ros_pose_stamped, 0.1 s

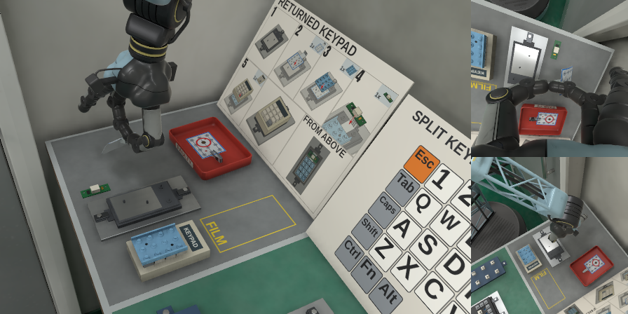R 658 47 114, -17 17 -97, 26 96 13, 0, tips 0 -13 157, 30 113 166, 0 8 160, -30 113 166. Camera 178 -491 661, 65 42 -64, 57 -82 5
pose: {position: {x: 0.6584, y: 0.0474, z: 0.1142}, orientation: {x: -0.123, y: -0.985, z: -0.076, w: 0.096}}
gripper: {position: 0.0000}
thumb: {thumb_x: 0.0000, thumb_y: -0.0133, thumb_z: 0.1574}
index: {index_x: 0.0303, index_y: 0.1133, index_z: 0.1656}
middle: {middle_x: 0.0000, middle_y: 0.0077, middle_z: 0.1597}
ring: {ring_x: -0.0303, ring_y: 0.1134, ring_z: 0.1658}

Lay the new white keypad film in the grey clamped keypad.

pose: {position: {x: 0.6576, y: 0.0384, z: 0.1141}, orientation: {x: -0.033, y: -0.992, z: -0.064, w: 0.106}}
thumb: {thumb_x: 0.0000, thumb_y: -0.0121, thumb_z: 0.1570}
index: {index_x: 0.0303, index_y: 0.1131, index_z: 0.1654}
middle: {middle_x: 0.0000, middle_y: 0.0050, middle_z: 0.1585}
ring: {ring_x: -0.0303, ring_y: 0.1137, ring_z: 0.1652}
